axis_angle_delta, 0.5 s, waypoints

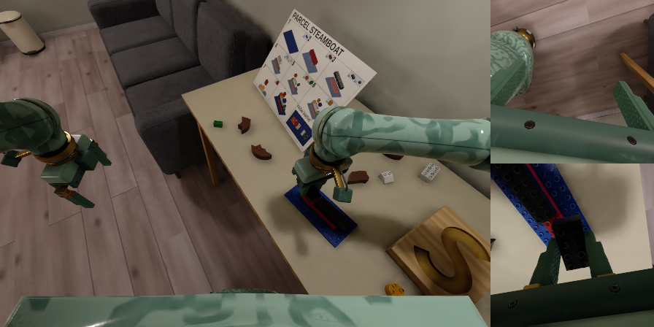R 382 -164 105, 0 -1 -100, -35 94 -1, 30. L 396 374 113, 1 1 -100, 100 1 1, 110. Base. Head 0 56. Camera 138 0 579, 56 0 -83, 0 -100 0

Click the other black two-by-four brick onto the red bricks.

right position: 1.6 -1.2 -1.2; rotation: 0.00 0.01 1.00 11.0; gripper: 2.1
left position: 0.0 0.0 0.0
base: 0.0 0.0 0.0
